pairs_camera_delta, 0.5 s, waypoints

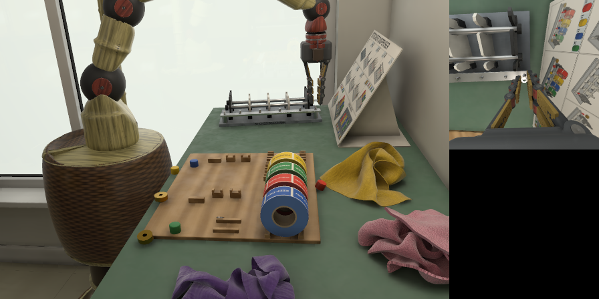R 296 -170 1391, 7 93 36, 100 -5 -7, 13. Camera 450, -7 -93 -36

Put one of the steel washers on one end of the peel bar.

position x=+0 y=+10 z=+4 rotation rx=+0.0 ry=+0.4 rz=+0.3 grip=-13
